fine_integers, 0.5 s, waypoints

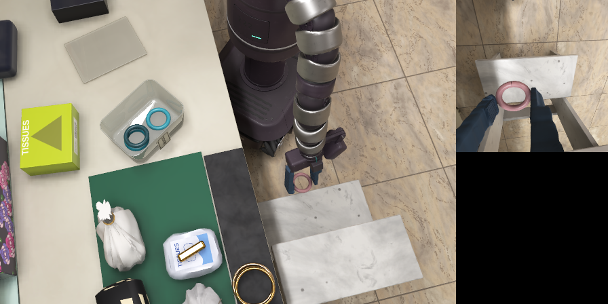R 403 393 470, 7 23 -97, -80 60 9, 66. Camera 893 409 1876, -29 -19 -94, -53 85 -1
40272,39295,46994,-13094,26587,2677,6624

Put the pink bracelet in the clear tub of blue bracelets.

41166,31748,64494,-15078,25443,2165,5000
